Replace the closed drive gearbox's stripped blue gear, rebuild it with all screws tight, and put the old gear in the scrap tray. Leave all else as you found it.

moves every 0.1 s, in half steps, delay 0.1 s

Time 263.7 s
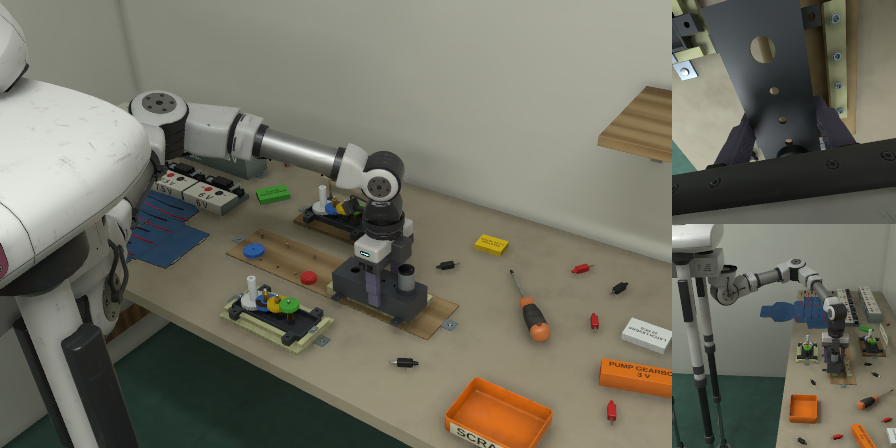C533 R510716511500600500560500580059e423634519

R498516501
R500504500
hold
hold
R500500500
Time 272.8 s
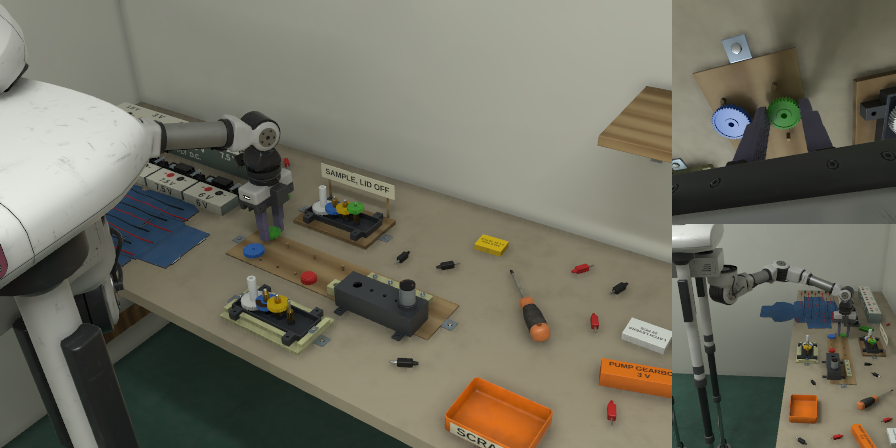C533 R454722574500600500560500580033e386642518

R502510499
R503510501
R501510502
R500500500
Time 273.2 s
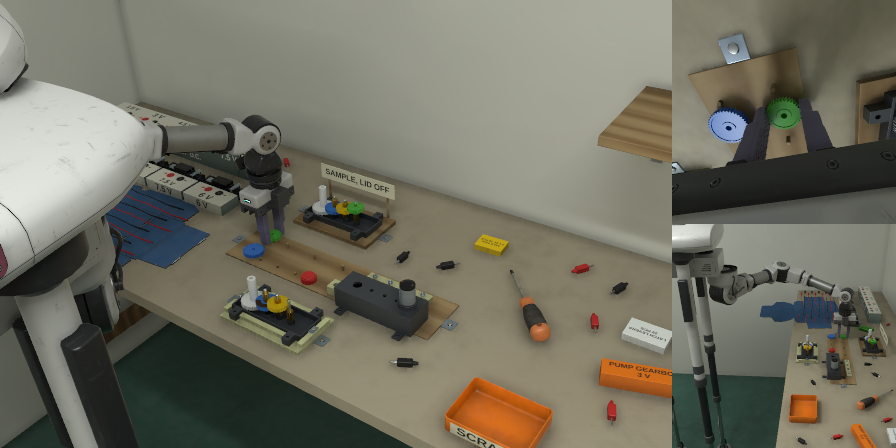C533 R454724574500600500560500580033e387643518

hold
hold
hold
hold
hold
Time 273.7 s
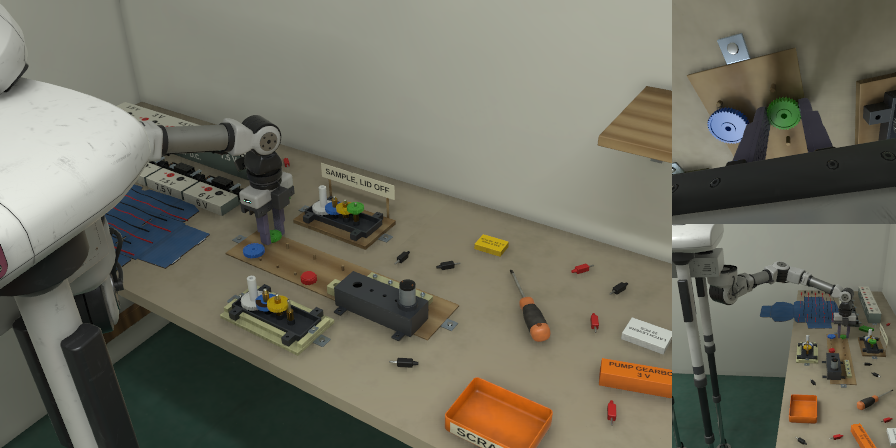C533 R454724574500600500560500580033e387643518

R500500500500500500511
hold
hold
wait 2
R500488500
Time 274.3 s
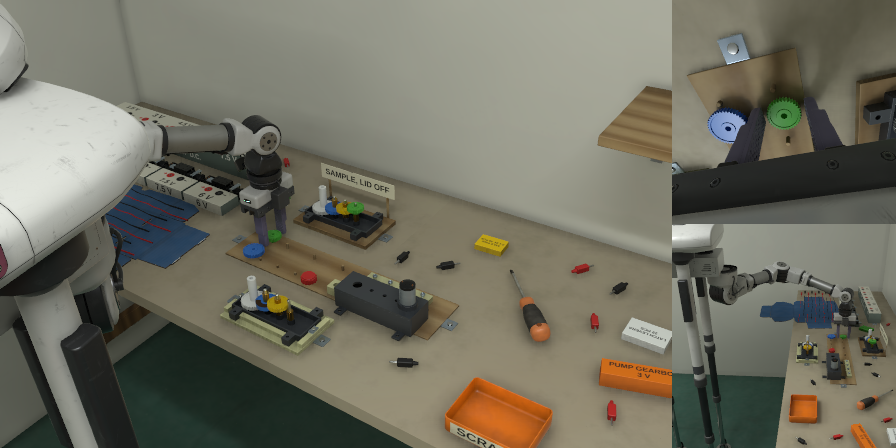C533 R454724574500600500560500580044e387643518

R501474497500500500497
R502464481
R503464456
R506464430
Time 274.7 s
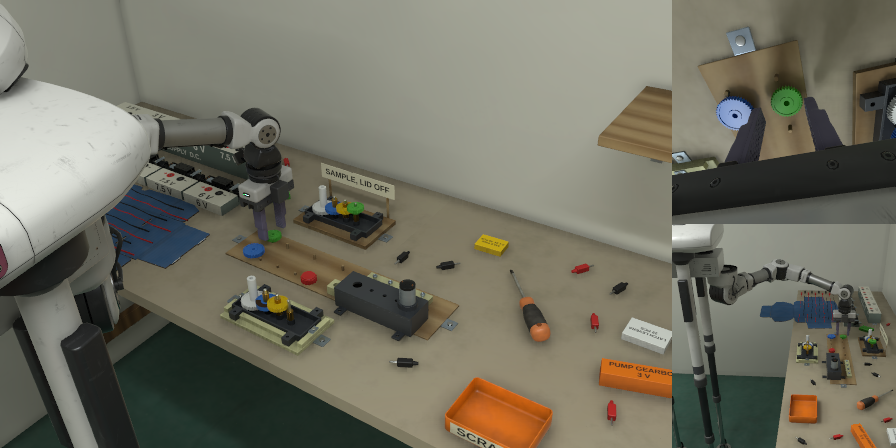C533 R455718570500600501560500580041e384639517

R511462408500500500497
R511462395
R512462387497500499497
R512462387
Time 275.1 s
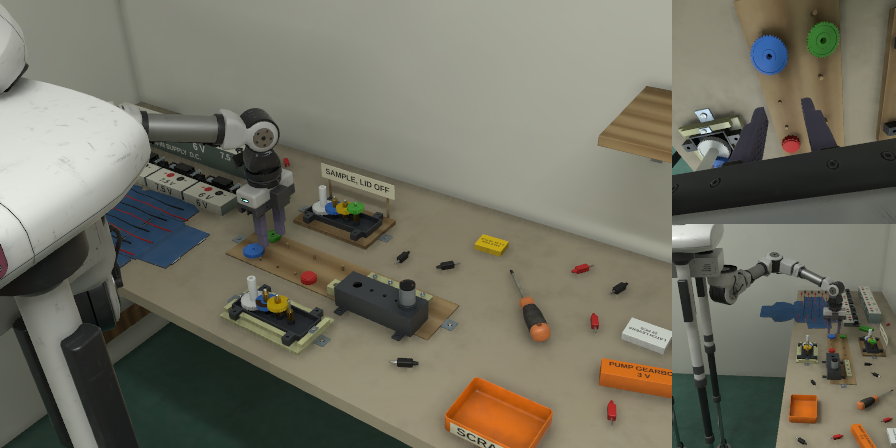C533 R457711552500600501560499580035e378632514

R512464387498498501497
R511470390
R513480394498500501497
R511498404
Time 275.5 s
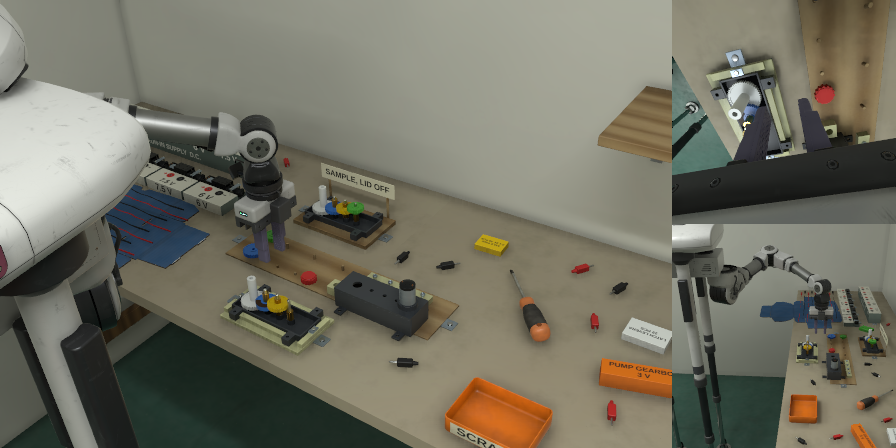C533 R459705529500600501559500581029e374624511

R510516415500500500497
R508524434
R505524455497500499497
R502516477
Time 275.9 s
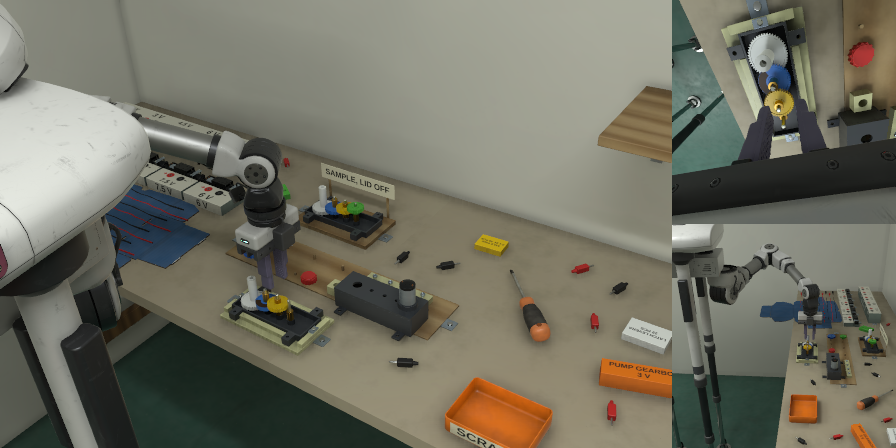C533 R461708512500600501559500580023e375622510

hold
R502500499500500500500
hold
R500500500
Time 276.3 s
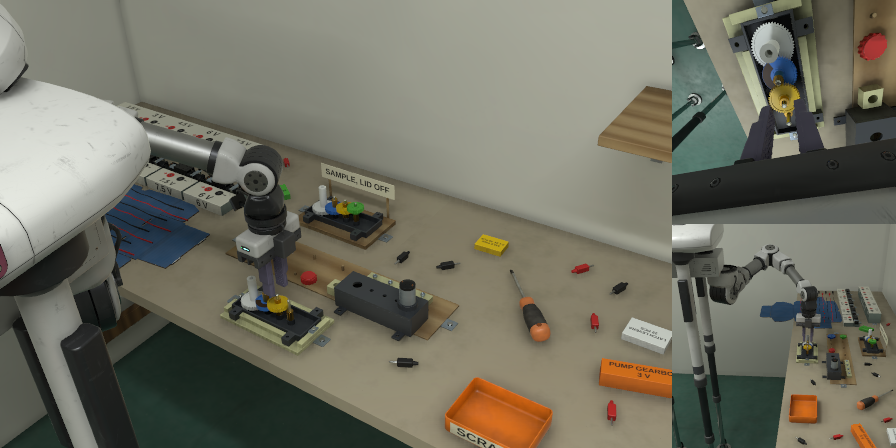C533 R462709511500600500559500580023e375623511

R500510500
R500522500
R500530500
R500532500
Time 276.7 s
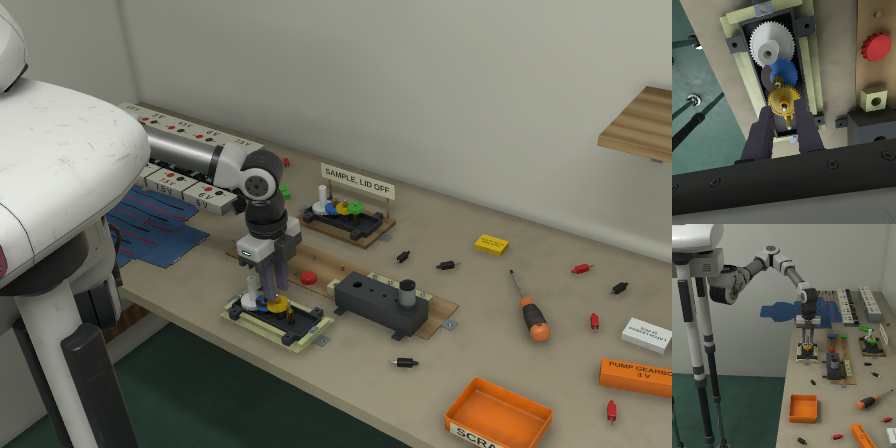C533 R462712511500600500559500580023e376624511

R500522500
hold
R500502500
R500500500500500500497
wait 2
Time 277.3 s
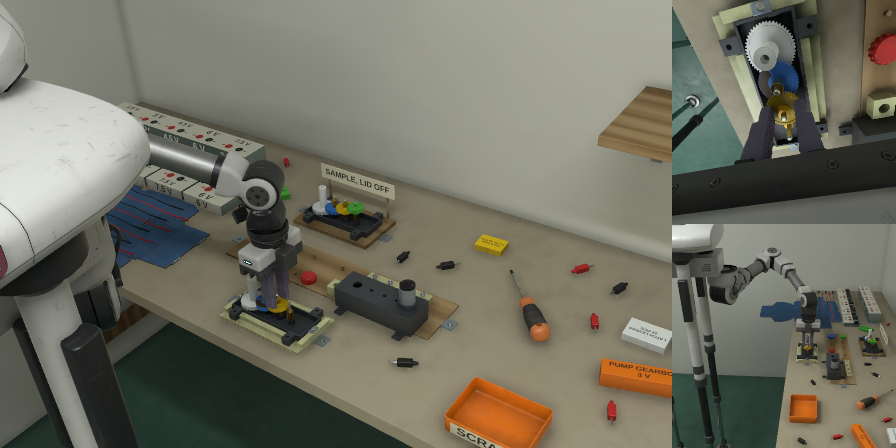C533 R462716511500600500559500580023e376626512

R500500500500500500496
R500500500500500500497
hold
R500500500500500500497
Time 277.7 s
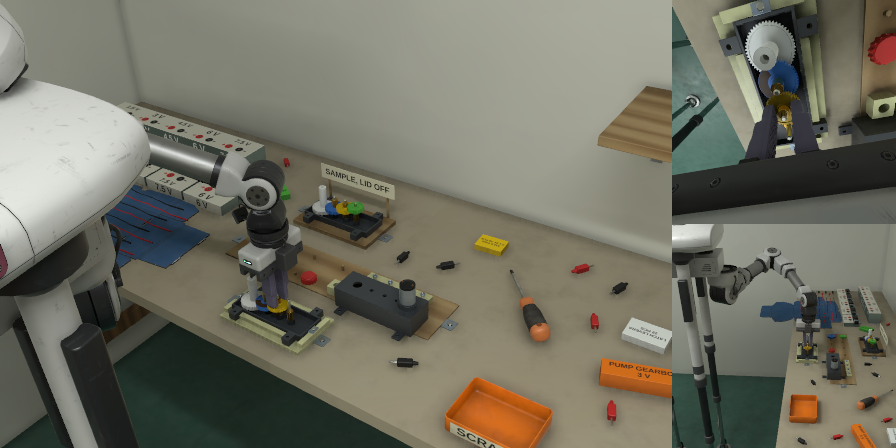C533 R462716511500600500559500580017e376626512

hold
R500500500500500500497
hold
R500500500500500500497
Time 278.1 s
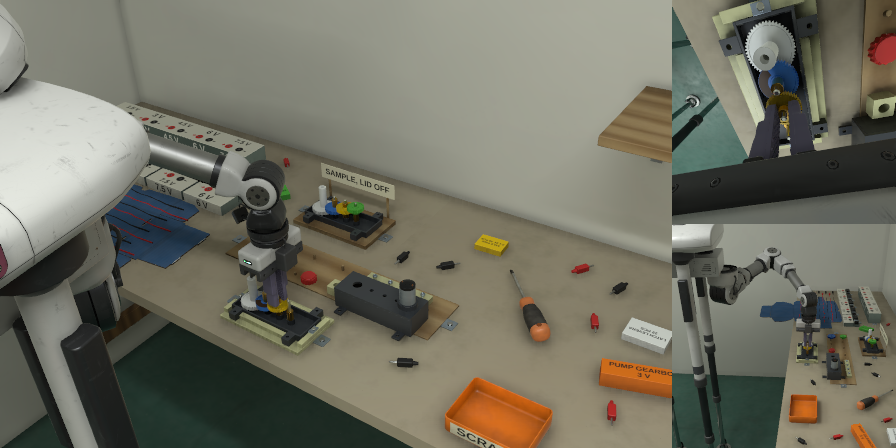C533 R462716511500600500559500580012e376626512

hold
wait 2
R500488500
R500476500
R501470502
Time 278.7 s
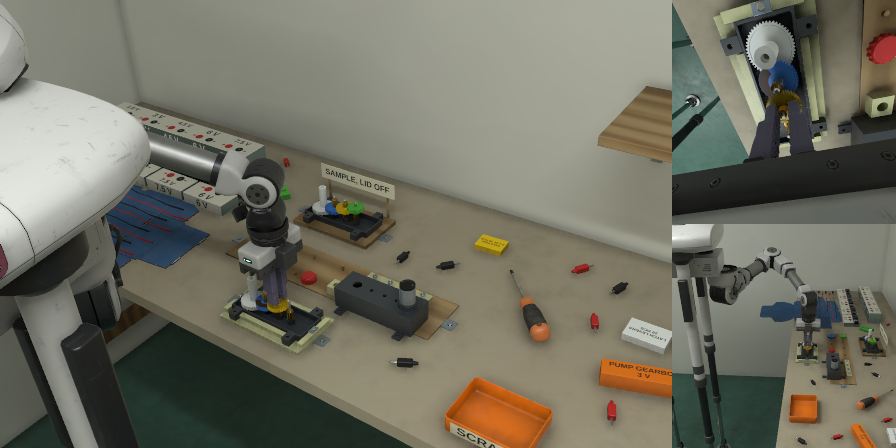C533 R462714511500600500559500580011e376626512

R504470505
R516478519
R527490538
R525504561
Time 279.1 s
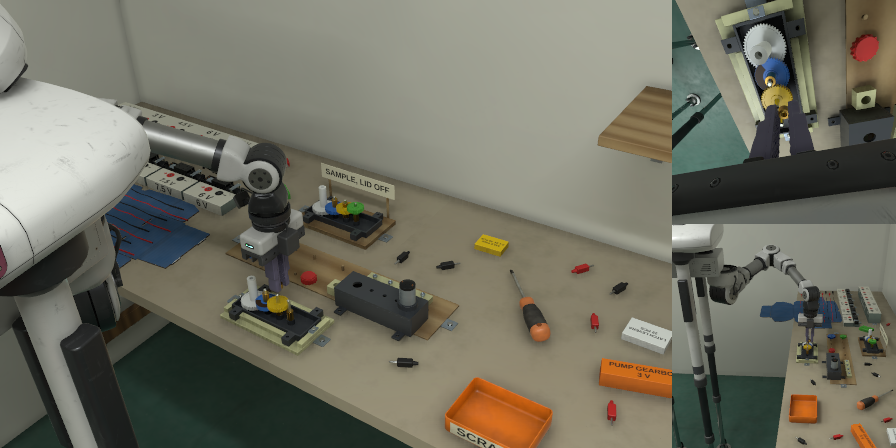C533 R464709513500600500559500581011e377623512

R511514582
R486524598
R466532608
R456536610
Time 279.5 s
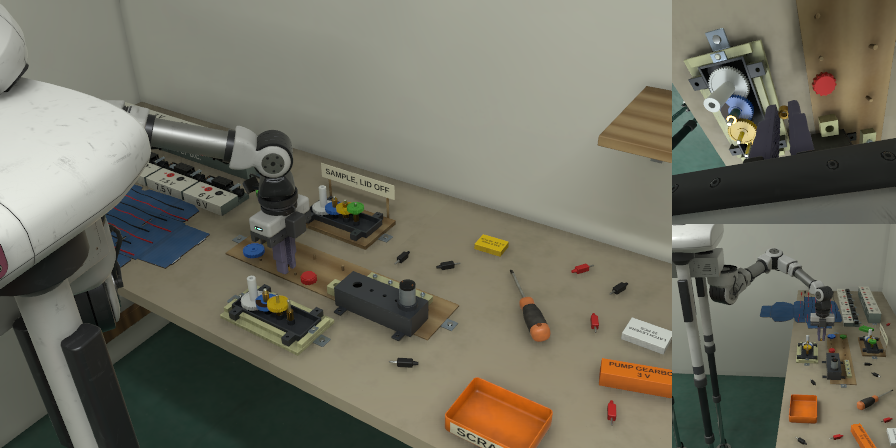C533 R464712531500600499559501580011e379627514

R458536605
R464532586
R473528564
R485526538
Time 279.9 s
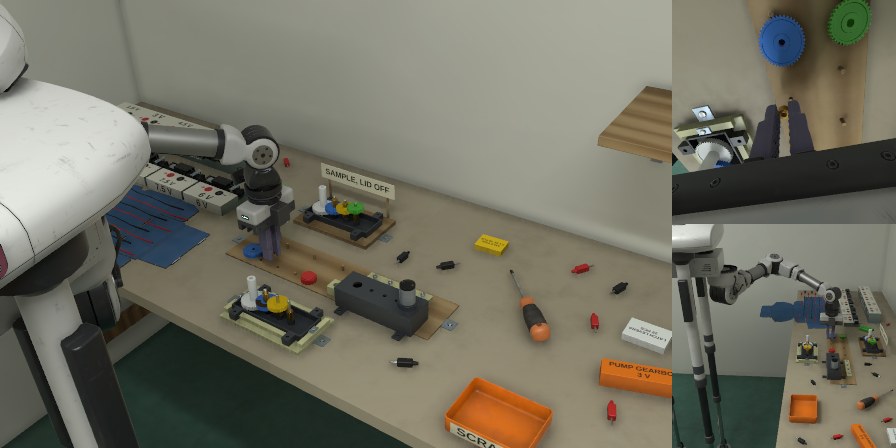C533 R455720553500600499559501580011e377635515

R494526519
R498518505
hold
R500500500
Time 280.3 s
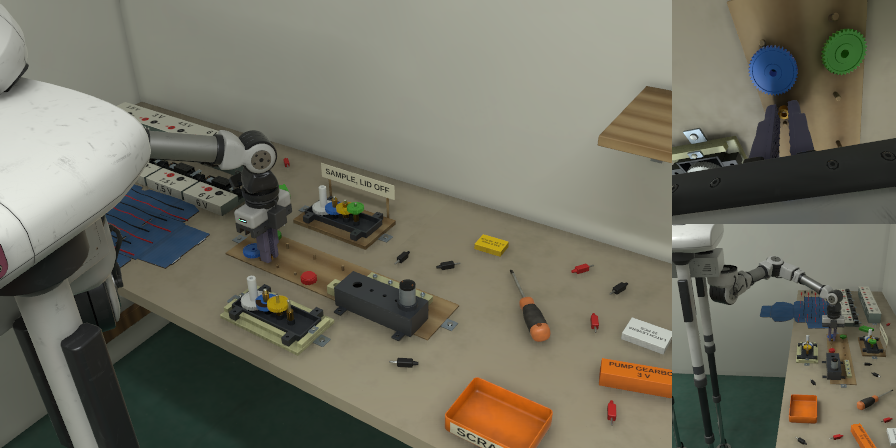C533 R454724555500600500559500580011e378637515

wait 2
R500504500
R500508500
R500510500
R500510500
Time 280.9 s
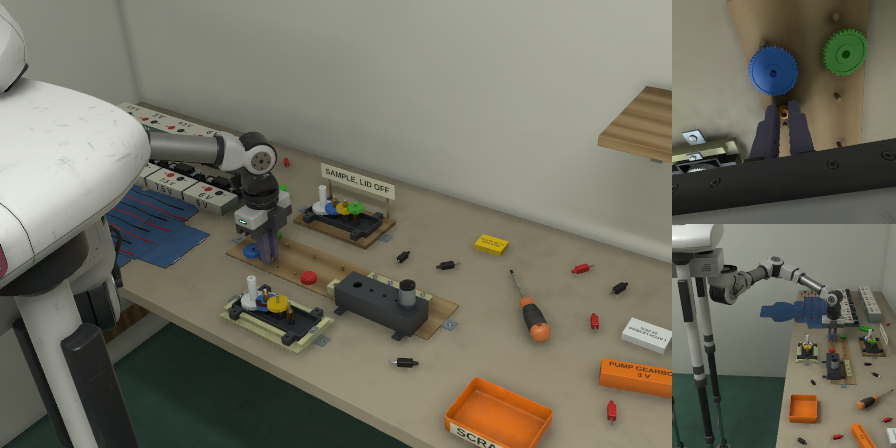C533 R454725555500600500559500580011e378638515

R500512500
R500512500
R500500500
hold
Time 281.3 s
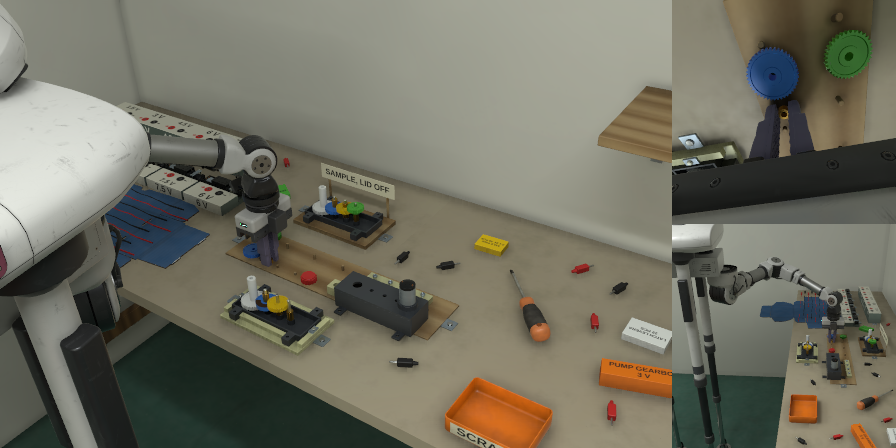C533 R454726555500600500559500580011e378639515

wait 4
R500500500500500500512
hold
hold
hold
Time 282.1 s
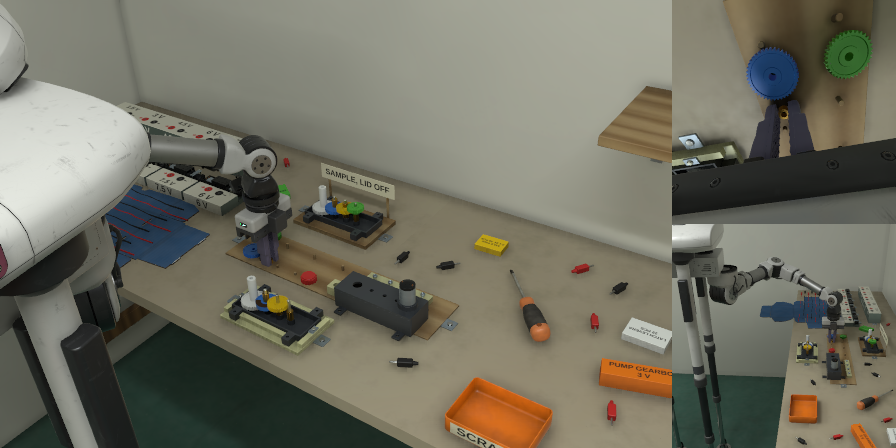C533 R454726555500600500559500580011e378639515

hold
hold
hold
R502488499
R502472499500500500525
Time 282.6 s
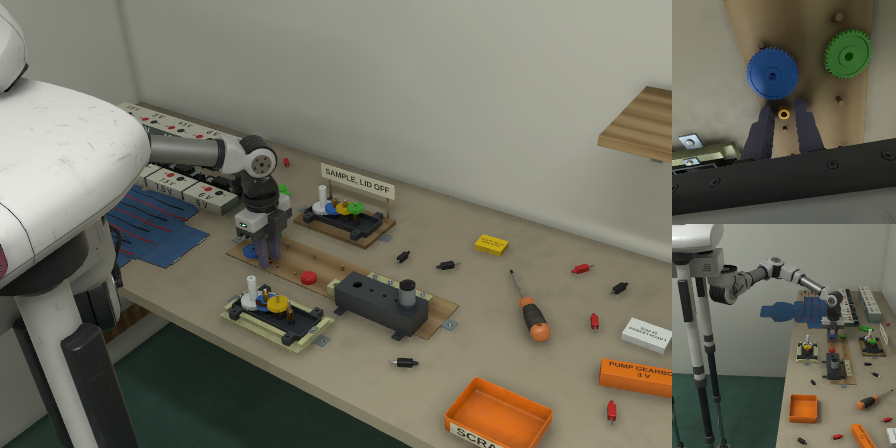C533 R454726555500600500559500580023e378639515

R500460496
R499456489
R504456471
R509456449
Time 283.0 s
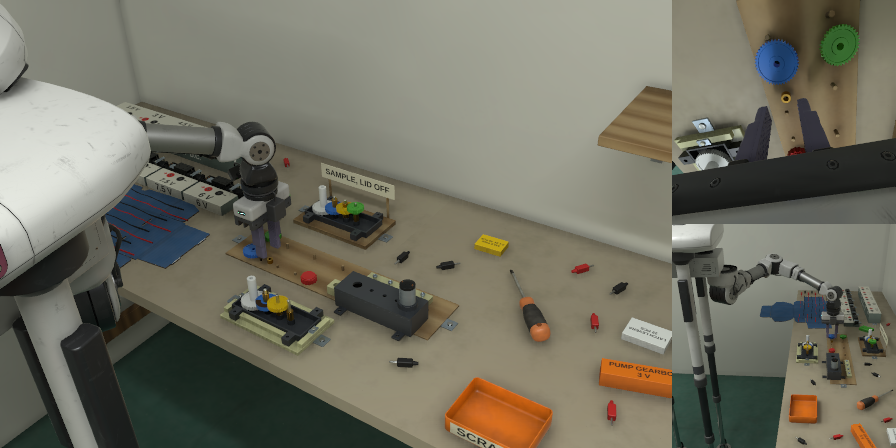C533 R454718553500600500559500580037e377634514

R512450425
R514444406
R517452394
R518466387
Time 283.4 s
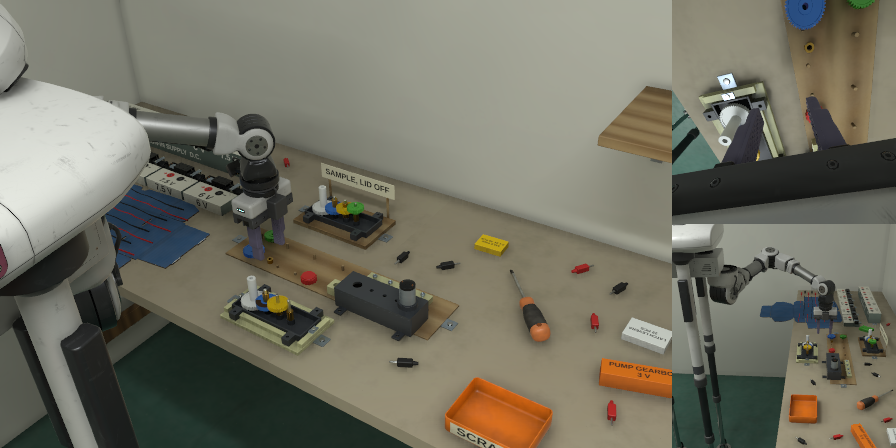C533 R458706534500600500559500580048e373624510

R516490392
R515514404
R513526427
R508524452
